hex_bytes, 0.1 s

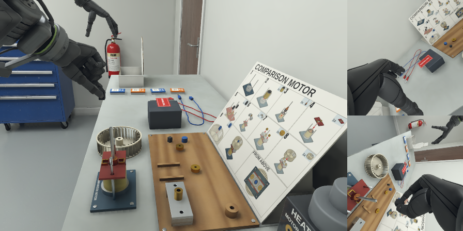R -145 159 480, 62 78 4, -7 0 100, 2, tips 13 28 104, 14 47 106, 5 38 53, -9 36 47, -18 35 43. L -264 96 952, 0 100 0, -99 0 -16, 81, tips 13 10 103, 18 -89 104, 3 -90 105, -11 -90 102, -24 -88 86. Base. Camera 1266, 1 40 92, 100 -4 0

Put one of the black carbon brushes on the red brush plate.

8A77FE8D67D880F7C4FFF8008008008008008008008008008008008008008008008037F7803800800800000800800800800800800800800800800800800800800800800800800
